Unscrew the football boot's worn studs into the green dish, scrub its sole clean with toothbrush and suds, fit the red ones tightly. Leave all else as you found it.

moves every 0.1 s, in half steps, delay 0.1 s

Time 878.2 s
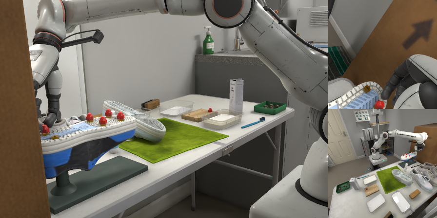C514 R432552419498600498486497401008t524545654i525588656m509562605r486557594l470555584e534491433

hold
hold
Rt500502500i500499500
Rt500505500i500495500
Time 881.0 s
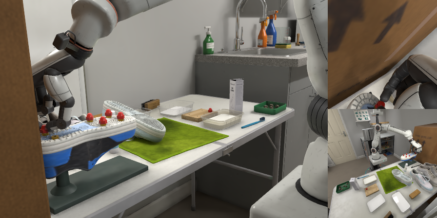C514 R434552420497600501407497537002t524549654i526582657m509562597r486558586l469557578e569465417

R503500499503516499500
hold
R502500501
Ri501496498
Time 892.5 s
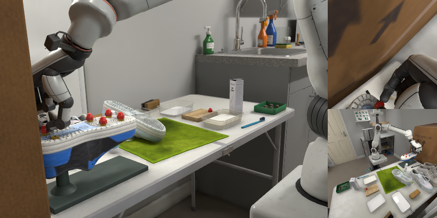C514 R434551420496600502407496538002t523549655i526581657m510564591r486560581l469559574e570465417

Rt502506498i501495498
Rt500502500i500499500m500500501r500500501l500499500
R501498498501496498500t500499500i500501500
R500496500501480498500t500498500i500502500l501499501
R500494500500466500500t501497500i500503500
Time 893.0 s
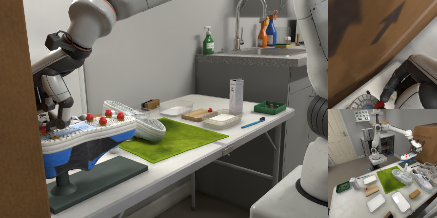C514 R434551420497600502406496535002t523549655i526581657m510564591r486561581l468559573e569465417

R501490503499462502500t500496500i499505500m500500502r500499501l501500501
R502490501499460502500t500498500i499505500m500499507r500499502l500500504
R501492503499460502500t501499500m499498510r500496505l500499505
R499494502497462501500m499499509r500498509
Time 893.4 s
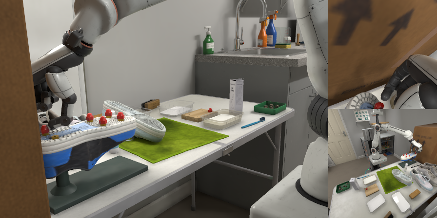C514 R433550420496600502400496503008t523545655i525587657m509562598r486558584l469558577e570465420

R500496500498460499500m500500503l502497505
R502498501498460499500m500500503r500501505l501498505
R502500501497458501500m500500503r500500503
R499496502497454501500l500500502
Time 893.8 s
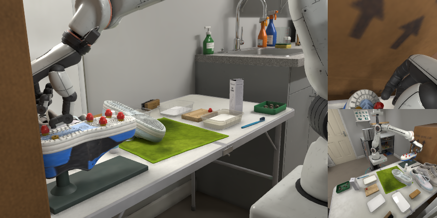C514 R433550420497600501404497472009t524545655i525588657m509561603r486558592l470555583e566467423

R500498500497448501500m500501502l500500502
R500498500497444501500r500500501
R500498500498438499500m500500501
R501498498498432499500
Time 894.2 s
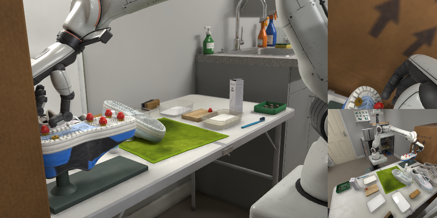C514 R433550420497600500424497436009t524545655i525588657m509562605r486557594l469555585e557471427

R501502498498426499500l501500500
R500506500497426498500
R500508500498432496500
R503506499498446496500
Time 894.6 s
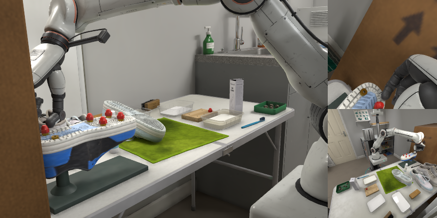C514 R433551419498600498462498408009t524545655i525588657m509562605r486557594l470555585e545480431

R504502498498472499500
R503498499498490499500
hold
hold
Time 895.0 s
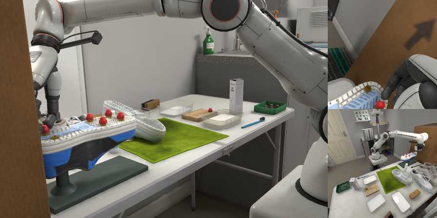C514 R433552419498600497480497402009t524545655i525588657m509562605r486557594l470555585e536488433

hold
Rt500501500i500498500
Rt500505500i501495500
Ri501495500
Rt500504500i501494500
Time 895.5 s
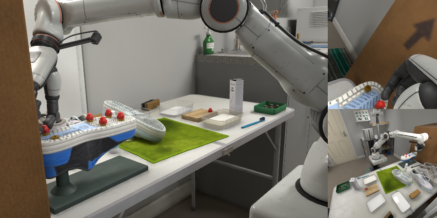C514 R433552419499600497480497402006t524547655i525586657m509561605r486557594l470555585e536489433

Rt500498500i500494500
Rt500502498i500496498m500500499r500500499l500500499
Rm500500498r500500498l500500498
Rt501506498i501496497m500500497r500500497l500500497
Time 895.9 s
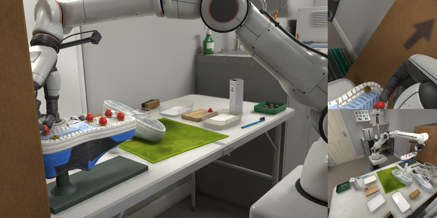C514 R433552419499600497480497402002t524548654i525582657m509561604r486557593l470555584e536489433

hold
Rm500500498r499500498l500501498
Rm500500498r499501498
Rl500501499
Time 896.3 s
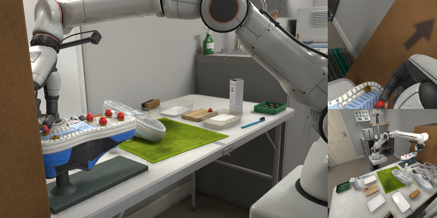C514 R433552419499600497480497402001t524549654i526582657m509562601r486558590l469557581e536489433

Rm500500498r500500498l501500499
R504498500500518500500r500500499
R503498502500544500500
R505498503502564501500t500504499
R505498503502574501500
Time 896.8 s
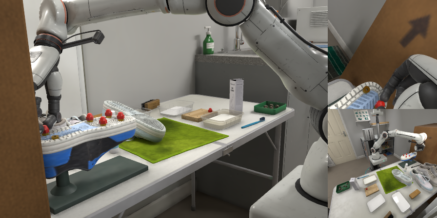C514 R433552419499600497466497406002t524549654i526582657m509562599r486558589l470557580e540484432

R505498503501574503500
R503498502501572503500m500500501
R504498500502562504500r500500501
R504498500502550504500l500500501
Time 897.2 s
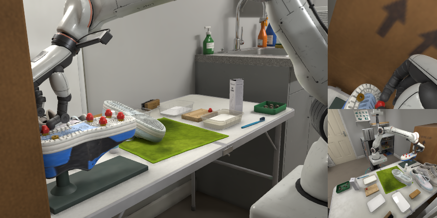C514 R433552420499600498422498437002t524549655i526582657m509562599r486558589l470557580e556472427

R504498500502544504500
R504500500501544503500t502504498
R504500500501544503500
R504500500502542501500
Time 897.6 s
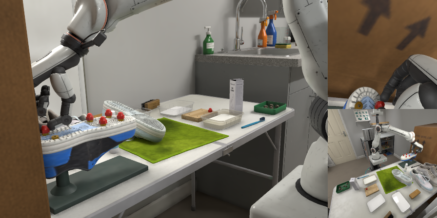C514 R433552420497600499405497469002t522549655i526582656m509562600r486558590l469557581e565467424

R506500499503538499500
R504500498503534499500
R504500498502524501500
Rt503505498
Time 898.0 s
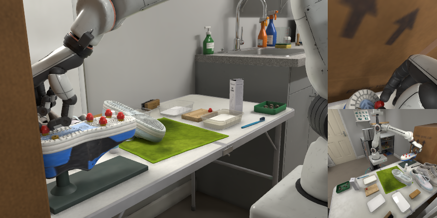C514 R433552420497600500400497500001t523549654i526581656m509562600r486558590l469557581e570465421

hold
hold
Rt502503499i500498499
Rt500501500i500499500
Rt500499500i500501500
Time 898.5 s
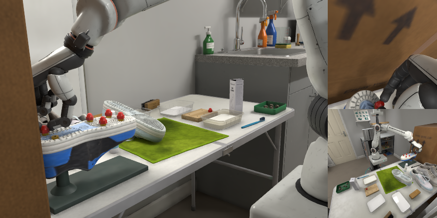C514 R433552420496600501400496502001t523549654i526581656m509562600r486558590l469557581e570465420

Rt500498500i500502500
Rt501497500i500503500
Rt500497500i499503500
R502498501t500498500i499504500
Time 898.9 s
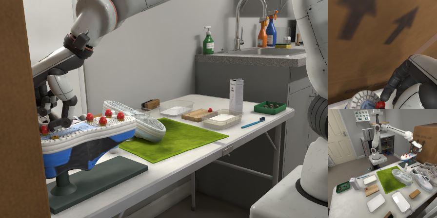C514 R433552420496600501400496502005t523546654i526584656m509562600r486558590l469557581e570465420

Rt501499500m500500503r500500502l500499502
Ri500502500r500500503l500500502
Rm499500503r500500503l501500502
R502496501500496500500m499500503l501500502
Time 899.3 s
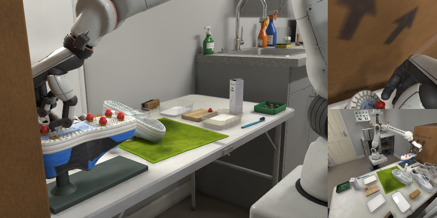C514 R433552420496600501400496502008t524545654i525587656m509561603r486558592l469556583e570465420

R502494501500486500500i500501500
R502494501500478500500r500500501
R500494500500470500500
R501494498499464502500
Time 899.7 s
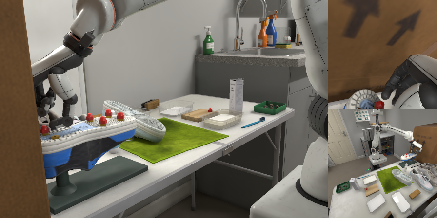C514 R433551420497600501401497489009t524545654i525589656m509561605r486557594l470556584e569466421

R500498500497462501500
R500502500498462499500
R502504501498462499500
R503500499497468501500
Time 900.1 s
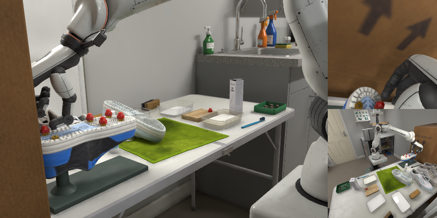C514 R433552420497600500408497461009t524545654i525589656m509561605r486558594l470556585e565467424

R502498501497482501500
hold
hold
hold
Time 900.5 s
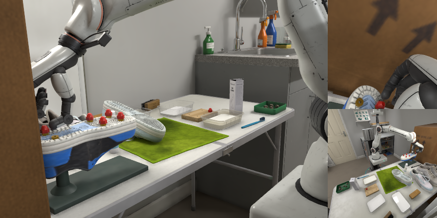C514 R433552420497600499413497451009t524545654i525589656m509561605r486558594l470556585e562469425

R501498498500486500500t500504500i500497500
R501498498500472500500t500505500i500496500
R502498501500478500500i500496500
R502498501t500498500i500495500
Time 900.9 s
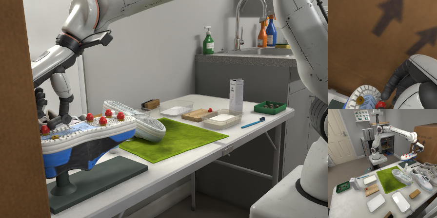C514 R433552420497600499420497440003t524549654i525586656m509561605r486558594l470556585e558471427

Ri500495500
Ri500495500
Ri501495500
Rt501504499i501497498
Rt501505499i501497498m500501498r500500498l500500498
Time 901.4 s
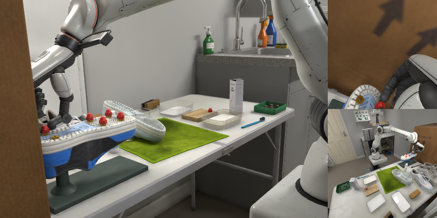C514 R433552420497600499420497439004t524546654i526581657m509561605r486558594l470556585e558471427

R504498500500502500500t501505499i501496498m500501497r500500497
R504498500500514500500i500496498r500500497l500500498
R504498500500526500500i500495498m500500498r500500498l501500498
R503500502500534500500t501505499m500500498r500500498
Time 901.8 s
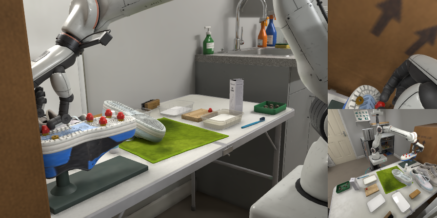C514 R433552420497600499416497445002t524548654i526581657m509562602r486557591l469556582e559470426

R503500502502536501500t502505498i501494497m500500498l501500498
R503500502502536501500t502506498r500501498
R504500500502532501500t502507497i501493496m500500499
R504500500502518501500m500500499
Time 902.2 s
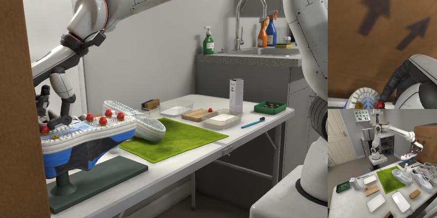C514 R433552420497600499405497469002t523548655i526581657m509562600r486558589l470556580e565467424

R503500499502506501500t503508497i501492497l500501499
hold
Rt504510496i502491496m500500499r500500499
Rt503508497i501493497
Rt501503499i500498499
Rt500499500i500501500m500500501r500500501
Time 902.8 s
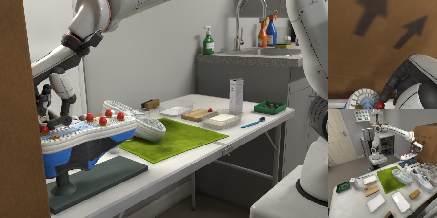C514 R433552420497600500404497474002t522548655i526581657m509562599r486558587l470557579e566467423

Rt500498500i500502500
Rt500497500i500502500
Rt500497500i499503500
Rt500497500i499504500
Rt500499500i499504500l500500501
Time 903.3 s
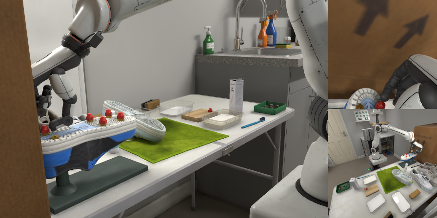C514 R433552420497600500404497474007t522545655i525584657m509562600r486558588l470557579e566467423

Rt501500500m500500503r500500503l500500502
Rt502501500i500502500l501499504
Ri500501500m500500503r500500503
Rm500500503r500499502l500499502
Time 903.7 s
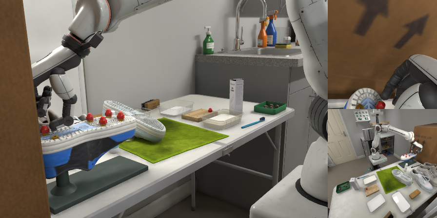C514 R433552420497600500404497474009t523545655i525588657m509562603r486558591l470556583e566467423

R502494501r500499502l500499502
R502486501m500500502
R503476502
R502466501
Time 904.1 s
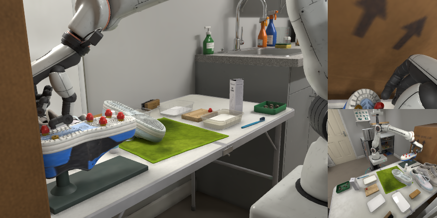C514 R433550420497600500404497474009t524545655i525588657m509562605r486557593l470555585e566467423

R503462499
R503474499
Rt501500500
hold
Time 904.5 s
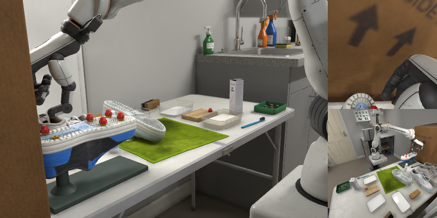C514 R433544420497600500404497474009t524545655i525588657m509562605r486557593l470555585e568466423

hold
R503466502
R508442510500504500500
R532452543500522500500
R558484578500540500500
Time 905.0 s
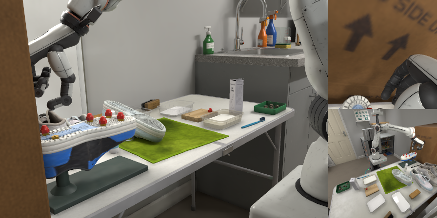C514 R434538421497600500403497475009t525545655i525588657m509562605r486557593l470555585e569466423

R571504595500548500500
R575512603500550500500
R575516600501550498500
R575518600502550497500
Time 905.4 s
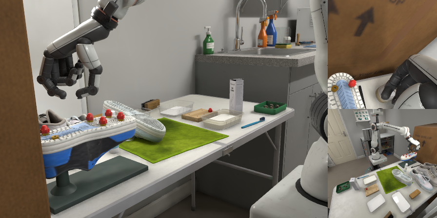C514 R447538440496600500400496508009t525545655i525588657m509562605r486557593l470555585e584462422

R575520603504552498500
R576518606504552498500
R574518605502552497500
R575518603502552497500
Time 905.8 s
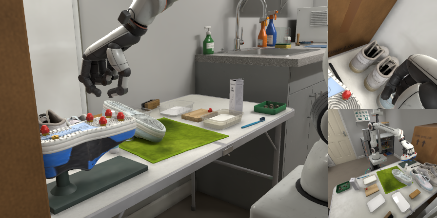C514 R463542462496600501411496545009t525545655i525588657m509562605r486557593l470555585e595460421

R575518603502550497500
R577518604502552497500
R574520602503552495500
R575520603505552496500
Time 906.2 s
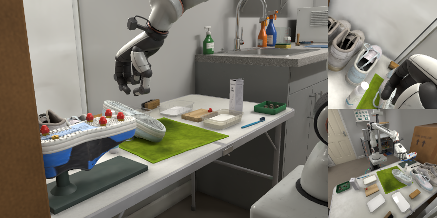C514 R479546484497600500434498575009t525545655i525588657m509562605r486557593l470555585e599460420

R574520605504550498500
R574518605502550497500
R574518602502552497500
R575520603502552497500
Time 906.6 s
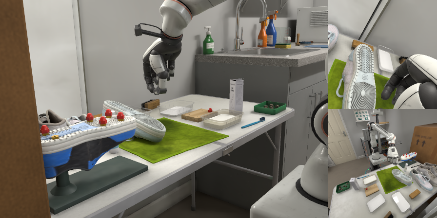C514 R496550506498600501467499594009t525545655i525588657m509562605r486557593l470555585e596460421

R575520603502552497500
R574520605502552497500
R572520603502552497500
R574518602502552497500
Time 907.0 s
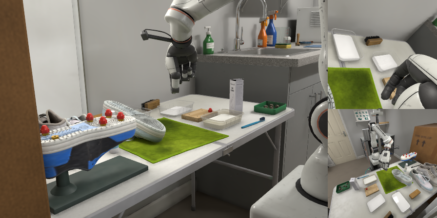C514 R514554531499600501510500599009t525545655i525588657m509562605r486557593l470555585e587462431

R575520603502552497500
R574520602501550498500
R575520603501552498500
R574518602501552498500
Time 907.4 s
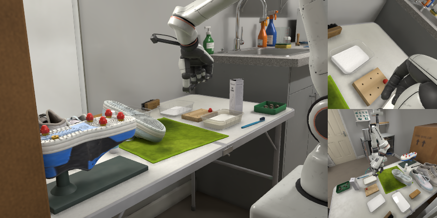C514 R528558551499600500543500590009t525545655i525588657m509562605r486557593l470555585e581465441

R575520603502552497500
R571524598502548497500
R554536573503538499500
R536550548503524499500
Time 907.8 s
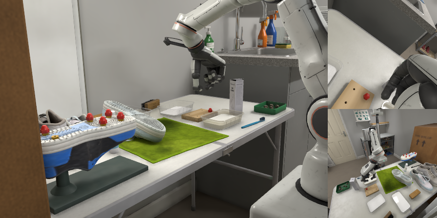C514 R545563575500600500576500565009t525545655i525589657m509562605r486557593l470555585e574476463

R517550522501512498500
R504542505
R499524497
hold
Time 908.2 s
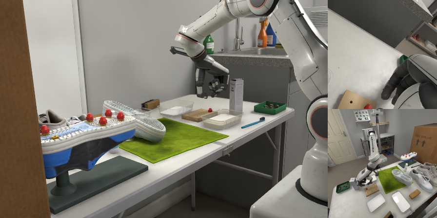C514 R548573579500600500581500559009t525545655i525588657m509562605r486557593l470555585e572480468

hold
hold
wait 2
R499500497
hold
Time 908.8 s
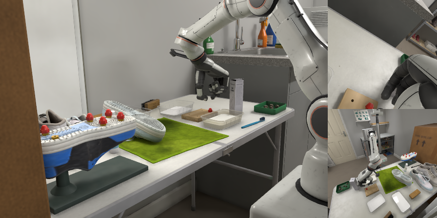C514 R548573579500600500581500559009t525545655i525588657m509562605r486557593l470555585e572480468

hold
hold
R506516506
R512534512
R513544513
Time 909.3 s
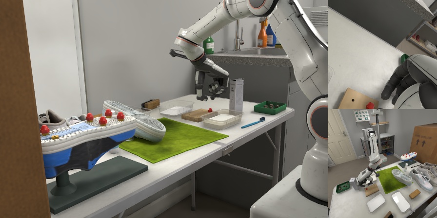C514 R548574579500600500581499559009t525545655i525588657m509562605r486557593l470555585e572480469

R509540508
R505534503
R503526499
R501512498
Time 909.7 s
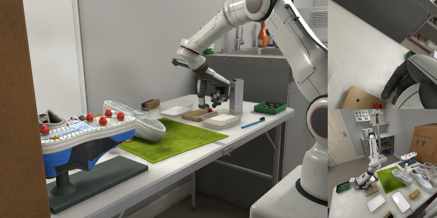C514 R550584581500600500581500559009t525545655i525588657m509562605r486557593l470555585e571483472

hold
hold
Rt500503500i500497500
Rt500505500i501495500
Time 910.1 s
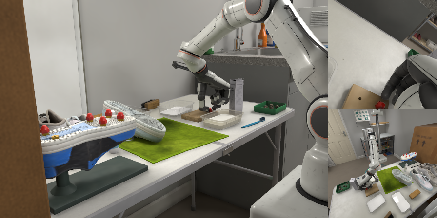C514 R550586581500600500581500559009t525545655i525588657m509562605r486557593l470555585e571483472

Ri501495500
Rt500503500i501494500
Rt500502500i500495500
Rt500499500i500495500
